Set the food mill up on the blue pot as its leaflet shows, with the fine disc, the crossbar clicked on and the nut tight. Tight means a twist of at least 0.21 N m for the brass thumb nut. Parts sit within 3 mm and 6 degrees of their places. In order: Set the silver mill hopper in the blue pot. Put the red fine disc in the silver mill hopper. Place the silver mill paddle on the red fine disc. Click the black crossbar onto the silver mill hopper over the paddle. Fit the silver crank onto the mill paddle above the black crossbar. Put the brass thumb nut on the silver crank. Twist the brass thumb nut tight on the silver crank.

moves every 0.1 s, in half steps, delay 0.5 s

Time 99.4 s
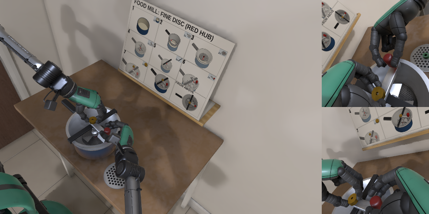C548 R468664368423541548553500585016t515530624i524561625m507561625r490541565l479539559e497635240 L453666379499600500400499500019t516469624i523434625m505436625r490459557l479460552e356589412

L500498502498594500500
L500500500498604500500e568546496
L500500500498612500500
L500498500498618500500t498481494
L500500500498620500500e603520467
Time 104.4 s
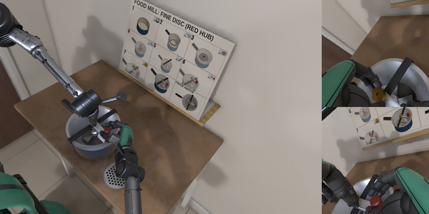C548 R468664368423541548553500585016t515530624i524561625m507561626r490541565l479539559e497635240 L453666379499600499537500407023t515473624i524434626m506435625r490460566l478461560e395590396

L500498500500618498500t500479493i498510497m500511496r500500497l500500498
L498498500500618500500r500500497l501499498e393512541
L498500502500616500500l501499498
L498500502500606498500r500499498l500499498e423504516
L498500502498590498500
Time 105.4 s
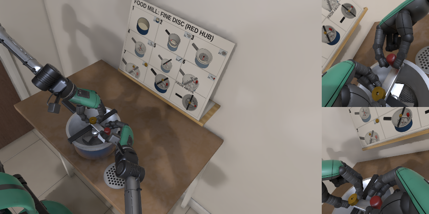C548 R468664368423541548553500585016t515530624i524561625m507561626r490541565l479539559e497635240 L453666378499600500400499490020t517470624i523435625m507436626r490459558l479459552e357587411

L500500502498584500500
L500500502498596502500
L500500500498608502500e574544494
L500500500498616502500t498481493m500512495
L500500500498620500500
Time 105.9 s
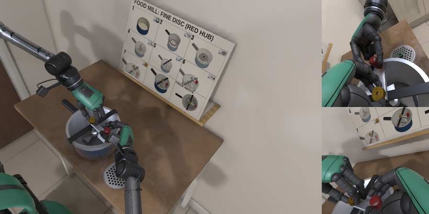C548 R468664368423541548553500585016t516530624i524561625m507561626r490541565l479539559e497635240 L453666379500600500411500546019t516470624i524435625m506436625r490458556l478458551e354596415

L498500498498620500500e605516465
L498500498500620500500
L500498500502620500500t500482494e600494449
L500498500502596500500t500491498i499504499m500506498
L498498500502558502500t501500500i500499500m500499500
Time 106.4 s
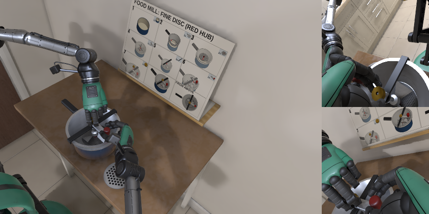C548 R468664368423541548553500585017t516530624i524561625m507562626r490541565l479539559e497635240 L453666379500600499491501600019t515469624i524435625m506436626r490457556l478458551e373611413

L498498500500524502500t501500500i500498500
L498500502500508500500t500501500i500498500m500498500
Li500497500m500498500
Lt500502500i500496500m500497500
L500498498t500503499m500496499
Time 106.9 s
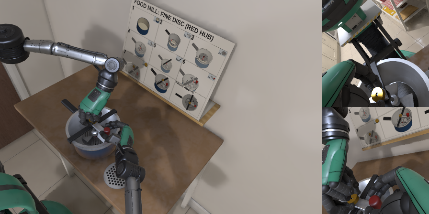C548 R468664368423541548553500585017t516530624i524561625m507562626r490541565l479539559e497635240 L453666379500600499570501571021t514471624i524435625m505436626r490457556l478458551e393611404

hold
L500498500500486500500t500502500m500498500r500502504l500501503
L500496500500442500500e463498525
L498496500500400500500m501500500r500502507l501502506
L498496502500380500500r500500504l501500504e404496551
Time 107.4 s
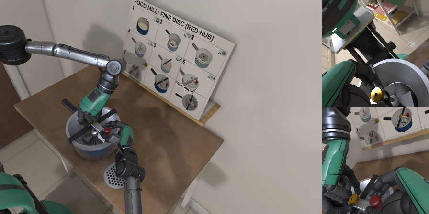C548 R468664368423541548553500585017t515530624i524561625m507562626r490541565l479539559e497635240 L453666379500600499573501569029t514474624i524430625m505431626r490457556l478458551e393611403

L498498502500376500500t501501500r500500504
L498496502500376500500l500500502e393482537
L498496500498378500500r500500502
L498498498498380498500r500500502e403462515
L498500498498386498500l500500501
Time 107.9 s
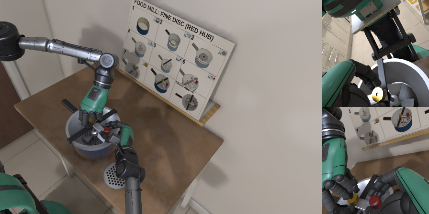C548 R468664368423541548553500585017t515530624i524561625m507562626r490541565l479539559e497635240 L453666379500600500524500597032t514476624i524430625m506429625r490459562l478460556e382611410

L500496498500402498500r500501501e446436496
L500498496500418498500l501501501e476426485
L500498498500426498500
L500496498500430498500
L498500498500430500500e508462486
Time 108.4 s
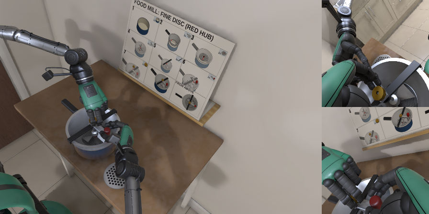C548 R468664368423541548553500585017t515530624i524561625m507562626r490541565l479539559e497635240 L453666379499600500428499569033t515477624i524430625m506429625r490459565l478460559e358603416

L500500498500428500500
L502498498500424500500
L502498498500412500500
L502500498500396500500
L502500498500384500500e597484469
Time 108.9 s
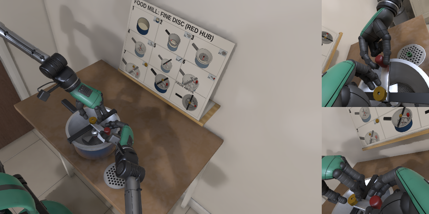C548 R468664368423541548553500585017t515530624i524561625m507562626r490541565l479539559e497635240 L453665379500600499401500515033t515477624i524430625m506429625r490460566l479461560e355589412

L502498498500378502500
L502498498500376502500e612494452
L500500496500376504500
L500500498502376504500e596518451
L498502496500380504500t500499500i500502500m500502500
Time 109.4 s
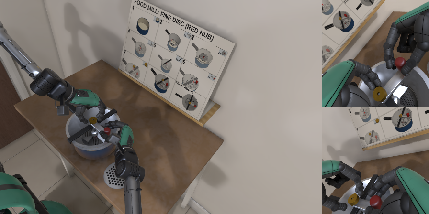C548 R468664368423541548553500585017t515530624i524561625m507562626r490541565l479539559e497635240 L453665379500600498425499434033t515477624i524430625m506429625r490460566l479461560e369585408

L500504496500412504500t500493500i500505500m500505500e555520468
L498506496500452504500t500491500
L498504498500482502500t500497500i500505500m500505500
Lt500503500i500505500m500502500
L498500500498510500500t500494498i499503499m500503499r500500499
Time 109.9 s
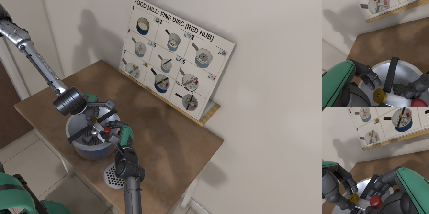C548 R468664368423541548553500585017t515530624i524561625m507562626r490541565l479539559e497635240 L453665379501600499523499403032t515477624i524430625m506430625r490460566l479461560e392587397

L500502500498526500500t501483496i498506498m500506498r500500497l500500498
L500500500500560500500t502477493i498510497m499510496l501500497
L498500500500594500500t501482495i499509497m499508497r500500497
L498500500500616498500i499510497r500500497l501499497e425478540
L498500502500620498500t501481493i498511496m500509496r500500497
